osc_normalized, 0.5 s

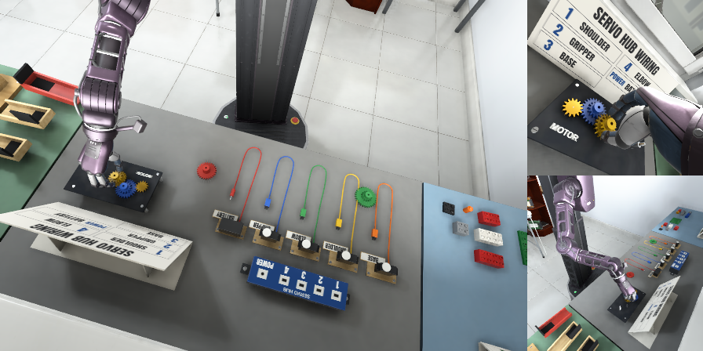R 540 -400 72, 0 0 -100, 93 -37 0, 28, tips 13 20 104, 20 60 105, 5 60 105, -8 34 53, -18 33 48. Base. Camera 818 -86 705, -42 8 -90, -1 100 9

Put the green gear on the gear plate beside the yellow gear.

[-0.019, 0.007, 0.292, 0.000, 0.000, 0.000, 0.32, 0.000, 0.000, 0.000, 0.000, 0.000, 0.000, 0.000, 0.000, 0.000, 0.000, -0.007, 0.014, 0.000, 0.000, 0.007, 0.000, 0.000, 0.000]
